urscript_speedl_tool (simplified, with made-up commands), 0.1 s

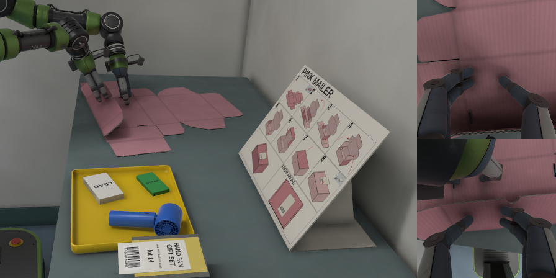R -306 530 1413, 37 92 15, 38 0 -92, 46, tips 0 -32 145, 12 32 146, -12 30 147. L -231 563 1478, 20 98 8, 21 4 -98, 43, tips 0 31 145, 12 -30 146, -12 -30 146. Base. Camera 584, 4 43 90, 100 -9 0

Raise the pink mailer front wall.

right: speedl(in_tool([0.000, 0.000, 0.000, 0.00, 0.00, 0.00]), a=5)
right: rq_move(159)
right: set_thumb([0.000, 0.000, 0.000])
right: set_index([0.000, 0.000, 0.000])
right: set_middle([0.000, 0.000, 0.000])
left: speedl(in_tool([0.000, 0.000, 0.000, 0.00, 0.00, 0.00]), a=5)
left: rq_move(150)
left: set_thumb([0.000, 0.015, 0.006])
left: set_index([0.000, 0.000, 0.000])
left: set_middle([0.000, 0.000, 0.000])
set_base([0.000, 0.000, 0.00])
